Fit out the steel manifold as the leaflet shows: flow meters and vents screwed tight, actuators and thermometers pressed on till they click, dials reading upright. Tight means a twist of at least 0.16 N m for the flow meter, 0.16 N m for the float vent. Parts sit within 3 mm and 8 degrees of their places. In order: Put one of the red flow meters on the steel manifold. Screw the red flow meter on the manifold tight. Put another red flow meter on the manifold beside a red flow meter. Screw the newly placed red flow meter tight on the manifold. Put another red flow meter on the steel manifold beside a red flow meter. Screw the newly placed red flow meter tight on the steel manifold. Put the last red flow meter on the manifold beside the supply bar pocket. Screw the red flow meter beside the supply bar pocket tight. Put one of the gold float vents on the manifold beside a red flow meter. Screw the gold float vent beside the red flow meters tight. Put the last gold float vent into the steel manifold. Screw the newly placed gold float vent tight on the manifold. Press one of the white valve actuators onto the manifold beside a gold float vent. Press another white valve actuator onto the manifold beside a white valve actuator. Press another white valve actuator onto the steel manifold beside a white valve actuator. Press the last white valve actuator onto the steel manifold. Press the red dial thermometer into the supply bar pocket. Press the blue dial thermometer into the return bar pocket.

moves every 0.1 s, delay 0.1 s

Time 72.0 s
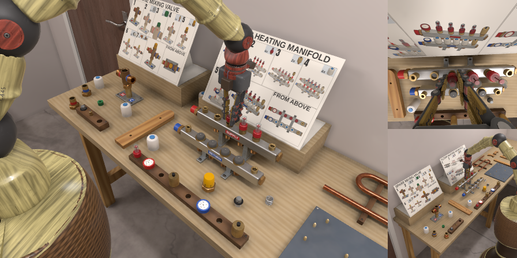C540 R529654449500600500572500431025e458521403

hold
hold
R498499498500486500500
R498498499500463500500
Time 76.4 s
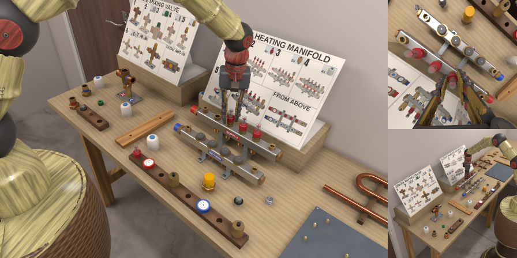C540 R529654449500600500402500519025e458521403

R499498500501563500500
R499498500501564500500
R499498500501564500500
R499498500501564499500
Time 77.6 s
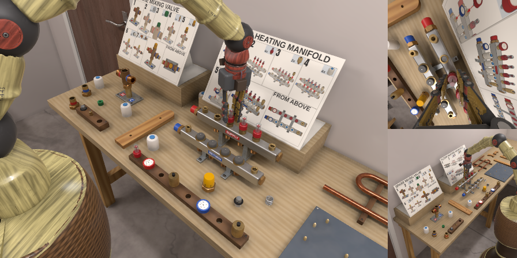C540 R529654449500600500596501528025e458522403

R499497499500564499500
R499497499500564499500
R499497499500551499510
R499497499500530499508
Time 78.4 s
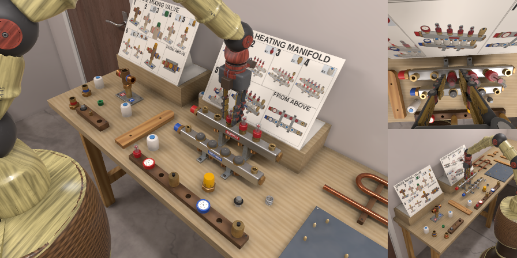C540 R529654449500600500572500430035e458521403

hold
hold
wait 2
R499498499500475500500
R499498499500450500500
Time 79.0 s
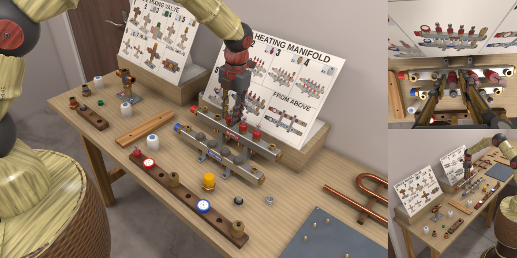C540 R529654449500600500572500430033e458521403

R498498499500437500500
R498498499500437500500
R498498499500437500500
R499498500500436499500
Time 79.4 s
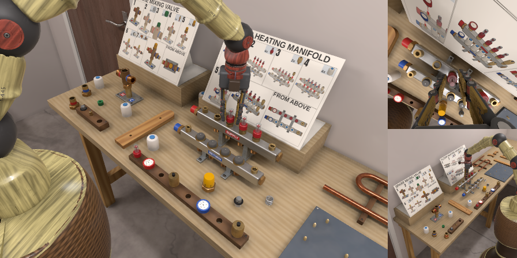C540 R529654449500600500600500499033e458521403

R499498500500436499500
R499498499499436500500
R498498499499437500500
R499498499500437500500
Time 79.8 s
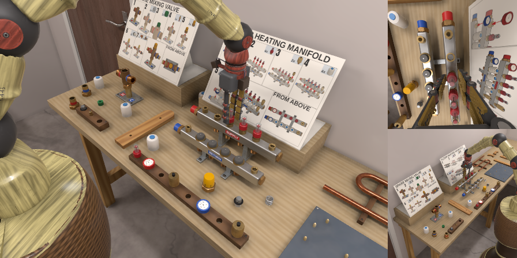C540 R529654449500600500554500584033e458521403

R499498500500437500500
R499498499500436500500
R498498499500436500500
R498498499500436500500
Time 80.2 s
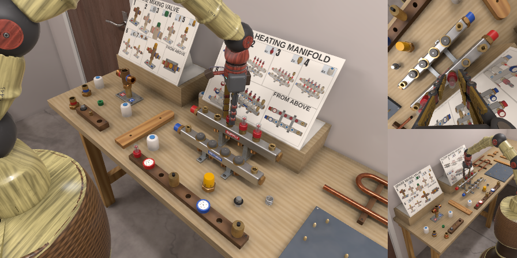C540 R529654449500600500480500598033e458521403

R499498500500437499500
R499498500500437499500
R499498499500437499500
R498498499499436500500
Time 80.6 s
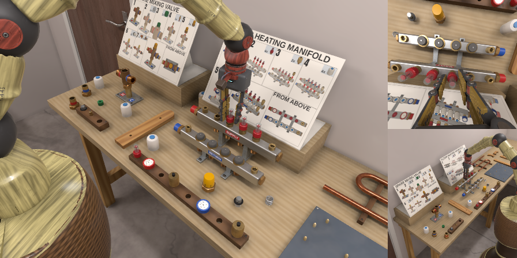C540 R529654449500600500411500546033e458521403

R499498499499436500500
R499498500500436500500
R499498500500437500500
R498498499500437499500
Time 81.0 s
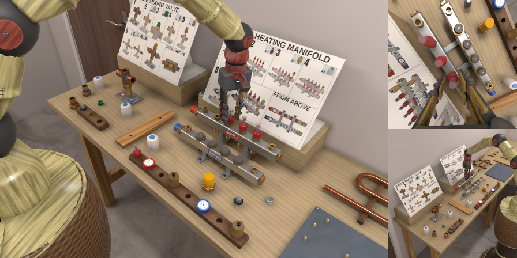C540 R529654449500600500413500450033e458521403

R498498499500436499500
R498498499500436500500
R499498500500436500500
R499498500500440500467
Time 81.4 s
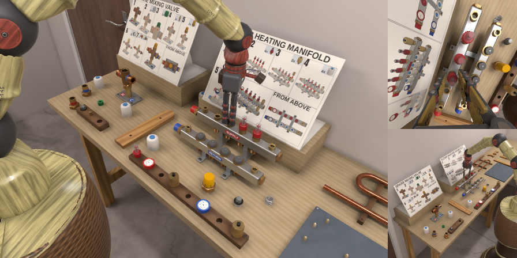C540 R529654449500600500484500401033e458521403

R499498500500459500500
R498498499500480500500
R498498499
R498498499500503500500
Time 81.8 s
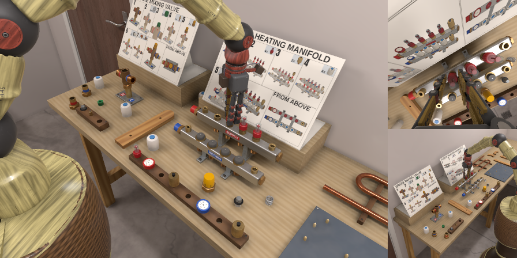C540 R529654449500600500533500406027e458521403

R499498499500524500500
R499498499500547500500
R499498499500561500500
R499498499500564500500
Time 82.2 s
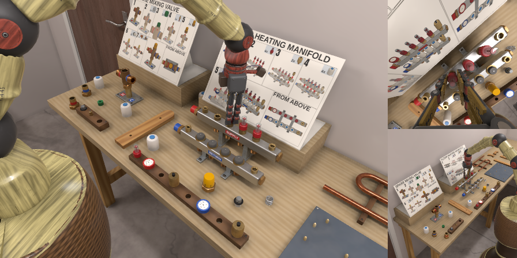C540 R529654449500600500502500400025e458521403

R499498500500564500500
R498498500500564500500
R498498500500564500500
R498498500500563500500
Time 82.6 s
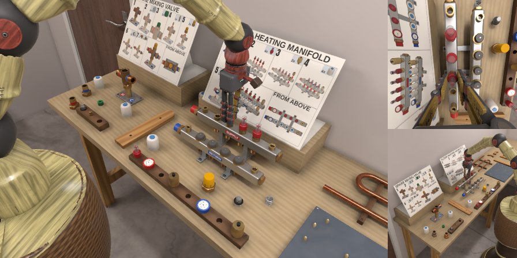C540 R529654449500600500424500436025e458522403

R499498500500563500500
R499498500501564500500
R499498500501564500500
R499498500500564500500
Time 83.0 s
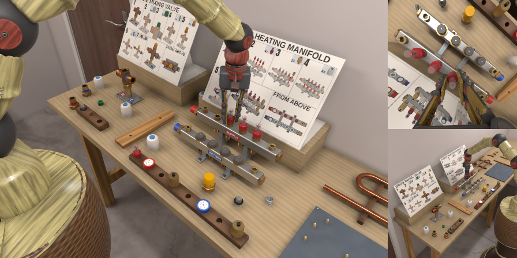C540 R529654449500600500402500519025e458522403

R499498500500564500500
R499498500501564499500
R499498500501564499500
R499498500501563500500
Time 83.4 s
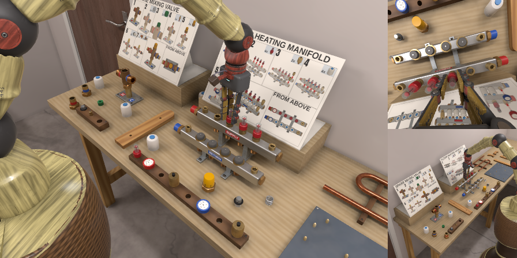C540 R529654449500600500453500588025e458522403

R499498500501563500500
R499498500501564500500
R499498500501564500500
R499497500500564499500
